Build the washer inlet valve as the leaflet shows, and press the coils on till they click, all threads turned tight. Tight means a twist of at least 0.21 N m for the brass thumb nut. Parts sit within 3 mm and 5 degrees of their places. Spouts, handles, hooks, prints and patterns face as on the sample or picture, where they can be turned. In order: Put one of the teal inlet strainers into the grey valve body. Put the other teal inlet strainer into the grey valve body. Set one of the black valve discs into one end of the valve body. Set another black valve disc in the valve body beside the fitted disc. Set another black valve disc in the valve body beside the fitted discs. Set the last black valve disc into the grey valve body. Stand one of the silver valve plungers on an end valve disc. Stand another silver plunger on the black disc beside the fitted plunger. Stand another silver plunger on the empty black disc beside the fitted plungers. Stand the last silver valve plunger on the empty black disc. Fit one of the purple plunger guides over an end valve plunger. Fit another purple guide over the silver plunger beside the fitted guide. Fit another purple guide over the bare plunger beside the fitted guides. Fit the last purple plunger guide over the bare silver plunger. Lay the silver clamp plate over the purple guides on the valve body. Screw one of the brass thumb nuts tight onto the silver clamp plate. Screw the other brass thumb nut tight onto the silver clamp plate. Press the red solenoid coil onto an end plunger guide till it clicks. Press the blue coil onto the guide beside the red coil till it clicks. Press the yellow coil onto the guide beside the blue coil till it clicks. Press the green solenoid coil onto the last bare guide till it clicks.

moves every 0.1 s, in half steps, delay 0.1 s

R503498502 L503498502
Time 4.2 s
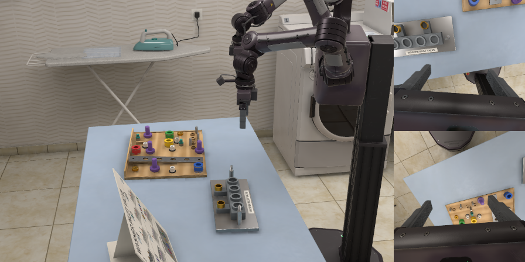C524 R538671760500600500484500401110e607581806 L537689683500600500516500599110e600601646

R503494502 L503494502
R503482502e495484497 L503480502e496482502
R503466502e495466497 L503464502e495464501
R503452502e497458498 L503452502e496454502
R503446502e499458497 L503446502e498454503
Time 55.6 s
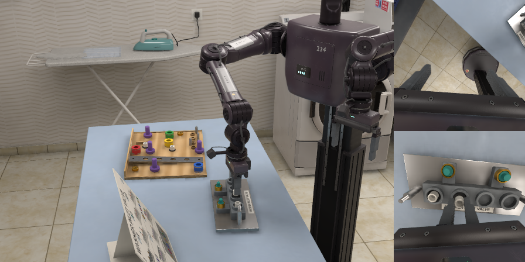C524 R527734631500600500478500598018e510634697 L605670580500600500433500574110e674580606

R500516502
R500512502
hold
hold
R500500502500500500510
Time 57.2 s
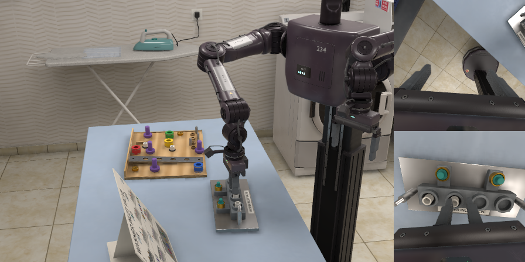C524 R522732637500600500479500598031e506631702 L606670580500600500433500574110e674580606

R441484585500502500500
R436486590500502500500
R435486590500502500500
R437488588500502500500
R437488588502504500500
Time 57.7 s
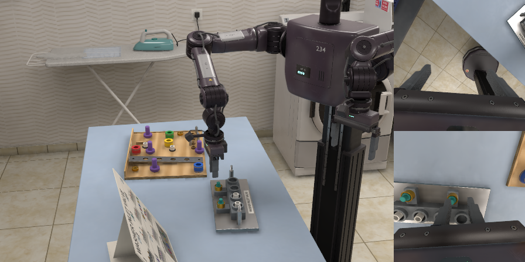C524 R505728661500600499481501598031e496628727 L605669580500600500433500574110e674581606

R437488588e489482581
R437492588500502500500e495482582
R437492588500504500500
R436494590
R437494588500502500500
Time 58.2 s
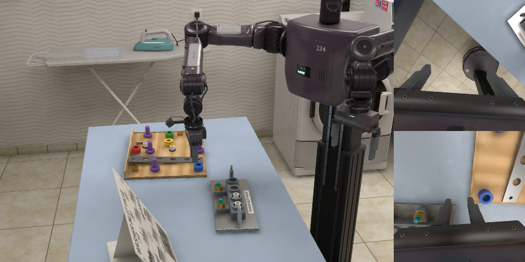C524 R487726685500600500484500599031e496624751 L605669580500600500433500574110e674580606

R437496588500504500500
R437496588
R435496588500504500500
R435498588
R437500588502502500500
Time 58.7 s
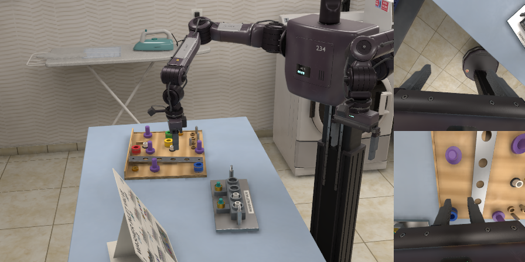C524 R469726709501600499487501599031e500625769 L605669580500600500433500574110e674580606

R439502587502504502500e512498527
R439504587500504502500e511498523
R437506586e505500512
R437512586500502500500e500506504
R439518585e496514494
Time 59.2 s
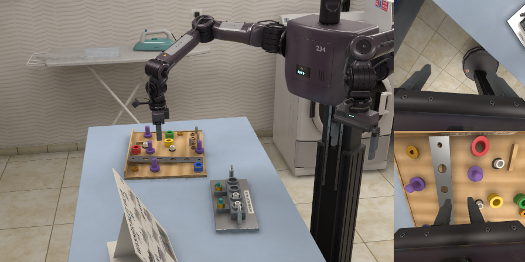C524 R451728733500600499489501599031e503625775 L605669580500600500433500574110e674580606

R441524585502504500500e491520483
R445532575
R454542563500502502500
R474542540
R489534519
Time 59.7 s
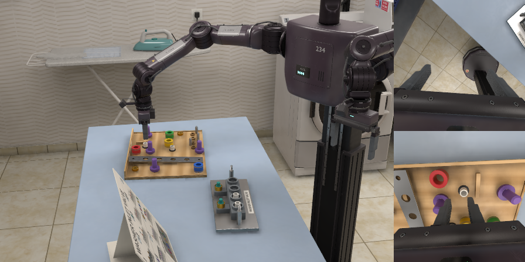C524 R437738752501600500491500600031e500631769 L605669580500600500433500574110e674581606

R498518506
hold
hold
hold
hold
hold
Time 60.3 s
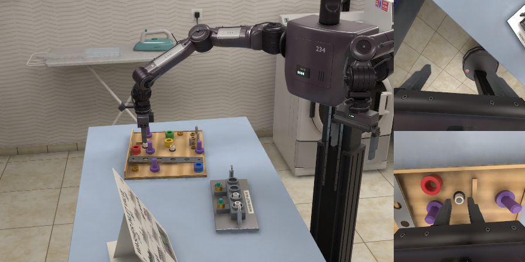C524 R436741753500600500491500600031e500633768 L605669580500600500433500574110e674581606

hold
R504496498
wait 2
R504498500
hold
R504502500
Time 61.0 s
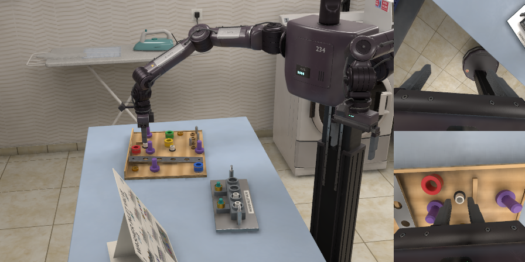C524 R436740752500600500491500600031e500633768 L605669580500600500433500574110e674581606

R506510502
R506518500
R504522500
R504516500
R504506500
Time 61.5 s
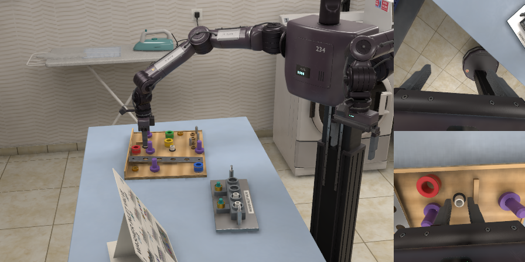C524 R437745753500600500491500600031e500635766 L605669580500600500433500574110e674581606

hold
hold
R502496500500500500481
hold
hold
hold
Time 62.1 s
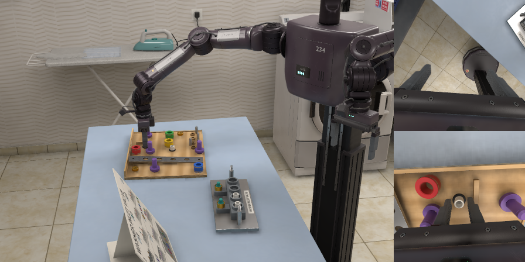C524 R437746753500600500491500600031e500635766 L605669580500600500433500574110e674581606

hold
hold
hold
hold
R504488498
R504468498
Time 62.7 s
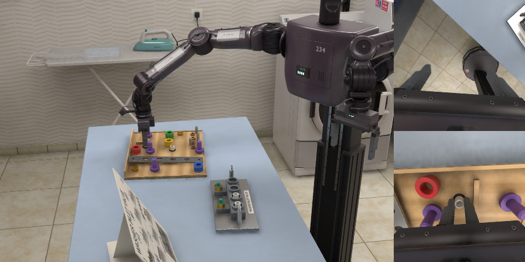C524 R437745753500600500491500600018e500635766 L605669580500600500433500574110e674581606

R511446491
R523428477
R541424456
R556434439
R564450428
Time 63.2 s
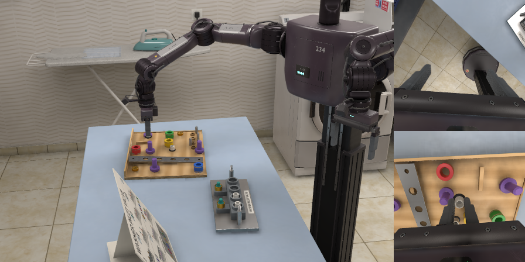C524 R444728743500600500491500600018e504628777 L605669581500600500433500574110e674581606

R569466422
R571476418e498490498
R571482416e493488486
R571486416
R573492418
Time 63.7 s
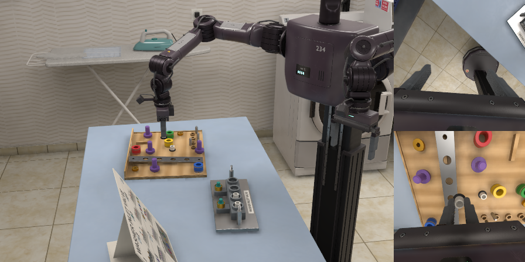C524 R463721721500600500491500600018e504625776 L605669580500600500433500574110e674581606

R573494418
R573498416
R571500416
R573502416e478494437
R573504418e478492429
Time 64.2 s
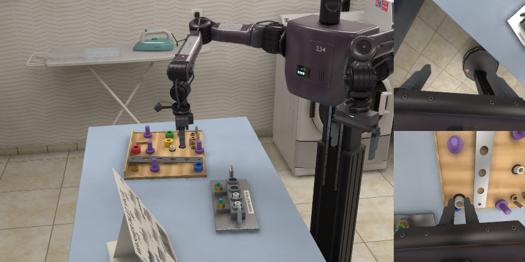C524 R483721697500600500491500600018e499625764 L605669580500600500433500574110e674581606

R571506418
R571510418
R571510418
R571510418
R571512420e500508406
